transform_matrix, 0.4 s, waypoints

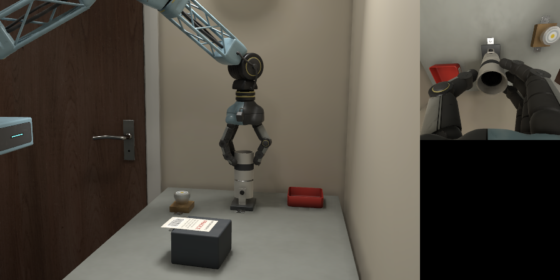R 765 415 995, 1 0 -100, -99 16 -1, 57, tips 0 -38 176, 30 27 177, 0 43 179, -30 31 177. Camera 857 -1002 1272, -14 98 -15, 99 14 0
matrix: -0.158 -0.987 0.007 0.765 -0.987 0.158 0.005 0.415 -0.006 -0.006 -1.000 0.995; gripper: 0.057; thumb: 0.000 -0.038 0.176; index: 0.030 0.027 0.177; middle: 0.000 0.043 0.179; ring: -0.030 0.031 0.177

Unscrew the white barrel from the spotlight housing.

matrix: -0.336 -0.942 0.005 0.765 -0.942 0.336 0.004 0.414 -0.006 -0.003 -1.000 0.995; gripper: 0.071; thumb: 0.000 -0.046 0.176; index: 0.030 0.042 0.178; middle: 0.000 0.050 0.178; ring: -0.030 0.043 0.178
